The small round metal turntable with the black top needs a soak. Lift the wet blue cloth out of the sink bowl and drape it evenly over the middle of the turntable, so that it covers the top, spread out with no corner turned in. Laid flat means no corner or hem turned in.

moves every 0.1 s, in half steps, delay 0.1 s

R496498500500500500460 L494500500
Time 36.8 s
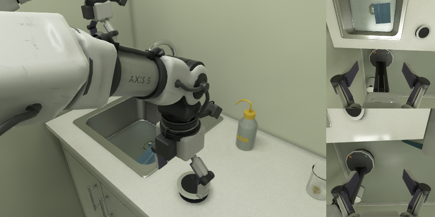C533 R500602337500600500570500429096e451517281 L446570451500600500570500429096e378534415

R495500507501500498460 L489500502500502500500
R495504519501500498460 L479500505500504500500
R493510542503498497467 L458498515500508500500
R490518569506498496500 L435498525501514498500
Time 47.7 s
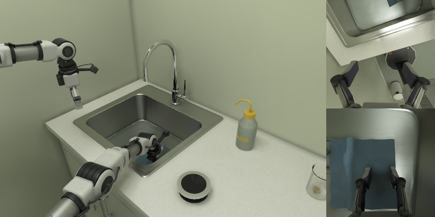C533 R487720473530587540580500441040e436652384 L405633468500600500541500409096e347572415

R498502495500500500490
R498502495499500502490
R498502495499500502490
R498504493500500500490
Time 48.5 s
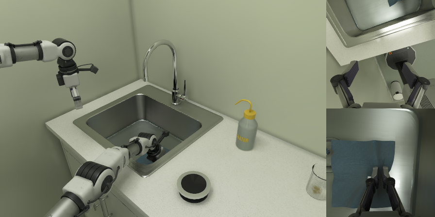C533 R487720473529587540580500441002e436652384 L405633468500600500541500409096e347572415

hold
hold
hold
hold
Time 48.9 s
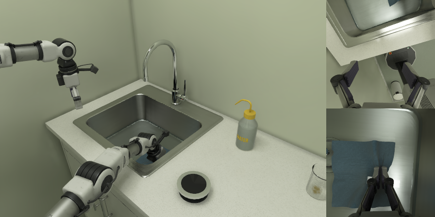C533 R487720473530587540580500441002e436651384 L405633468500600500541500409096e347572415

hold
hold
hold
hold
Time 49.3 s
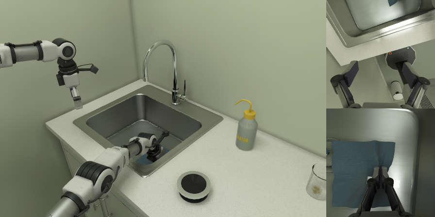C533 R487720473530587540580500441002e436651384 L405633468500600500541500409096e347572415

hold
hold
hold
hold
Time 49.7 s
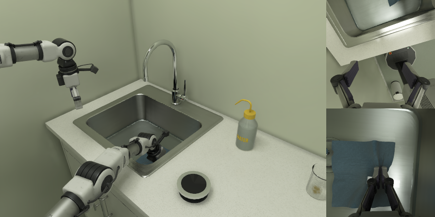C533 R487720473530587540580500441002e436651384 L405633468500600500541500409096e347572415

hold
hold
hold
hold
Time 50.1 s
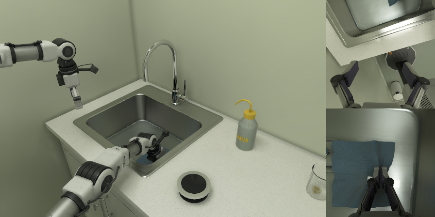C533 R487720473530587540580500441002e436651384 L405633468500600500541500409096e347572415

hold
hold
hold
hold
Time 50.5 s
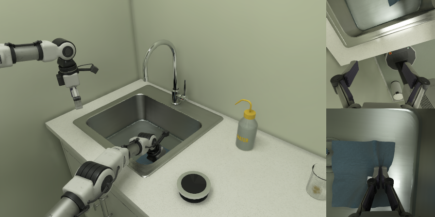C533 R487720473530587540580500441002e436651384 L405633468500600500541500409096e347572415

hold
hold
hold
hold
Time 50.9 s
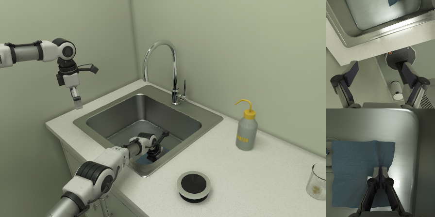C533 R487720473530587540580500441002e436651384 L405633468500600500541500409096e347572415

hold
hold
hold
hold
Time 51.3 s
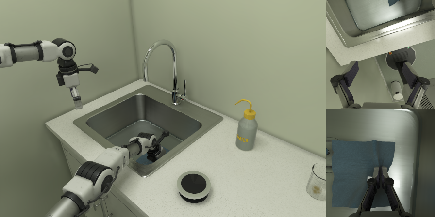C533 R487720473530587540580500441002e436651384 L405633468500600500541500409096e347572415

hold
hold
hold
hold
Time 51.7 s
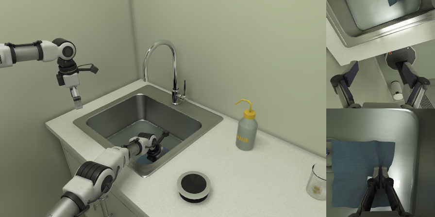C533 R487720473530587540580500441002e436651384 L405633468500600500541500409096e347572415

hold
hold
hold
hold
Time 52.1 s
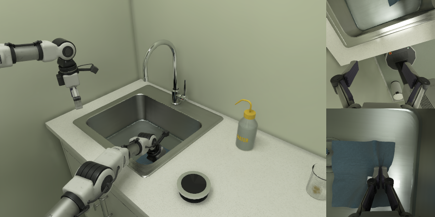C533 R487720473530587540580500441002e436651384 L405633468500600500541500409096e347572415

hold
hold
hold
hold
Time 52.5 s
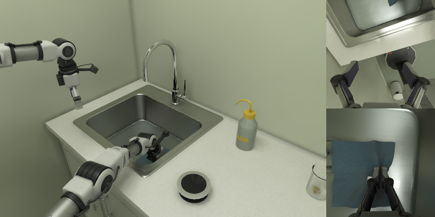C533 R487720473530587540580500441002e436651384 L405633468500600500541500409096e347572415

hold
hold
R498490495
R498472495
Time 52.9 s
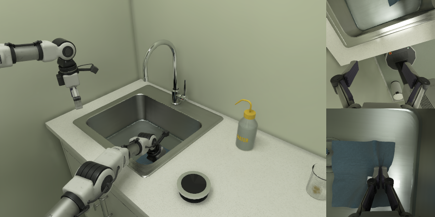C533 R487720473530587540580500441002e436651384 L405633468500600500541500409096e347572415

R498440495
R498410495
R498386495
R498378495
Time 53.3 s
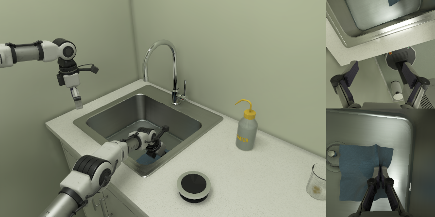C533 R487708473530587540580500441002e435639383 L405633469500600500541500409096e347571415

R498376493
R500374489
R501376481
R501378473
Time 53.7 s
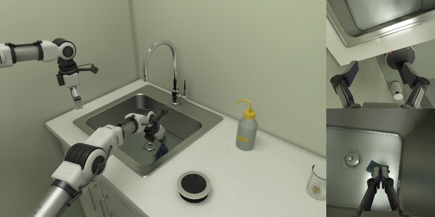C533 R487684473530587540580500441002e434626381 L405633469500600500541500409096e347571415

R501380462
R501380456
R501384451
R503384452
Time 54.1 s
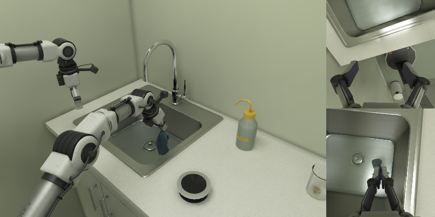C533 R488661466530587540580500441002e431610375 L405633468500600500541500409096e347571415

R503386450
R503390446
R505406427497500501500
R507426407
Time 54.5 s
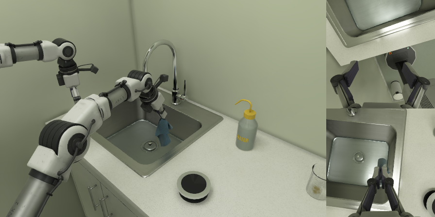C533 R489640457529587540581500441002e429597367 L405633469500600500541500409096e347572415

R507460388497500501500
R507484377497500503500
R508502375
R509508378497502503500
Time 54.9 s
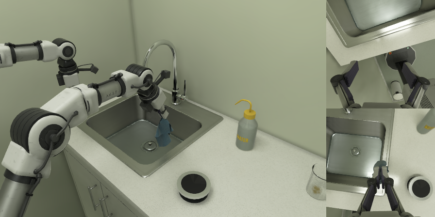C533 R490633436528587539581500441002e424580351 L405633468500600500541500409096e347572415

R509510382495502502500
R506506396
R504504420
R502504448497500501500
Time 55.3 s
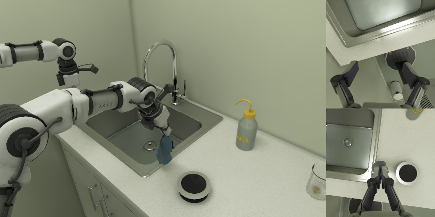C533 R492634414527588538580501440002e423571337 L405633468500600500541500409096e347572415

R501502475
hold
hold
hold
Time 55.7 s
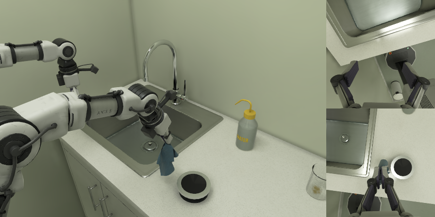C533 R493635410527589537580501440002e423570334 L405633468500600500541500409096e347572415

hold
hold
hold
R497498497
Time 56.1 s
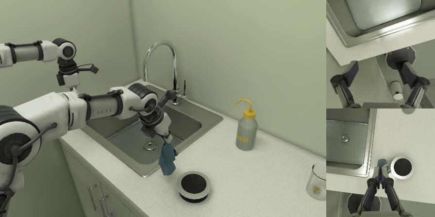C533 R493635410527589537580500440002e423570334 L405633468500600500541500409096e347572415

hold
hold
hold
hold
